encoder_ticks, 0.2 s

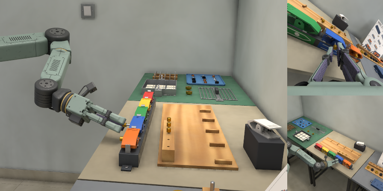R joints -28 97 109 130 -3 -65 39, 722 -327 48, 81 -52 -29, -29 -77 57, 11. Torso joints 610. Base. Camera 584 -1163 350, 24 94 -25, 97 -24 1
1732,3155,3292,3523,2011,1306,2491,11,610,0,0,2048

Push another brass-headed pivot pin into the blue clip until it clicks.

1735,3153,3292,3505,2012,1319,2492,0,610,0,0,2048
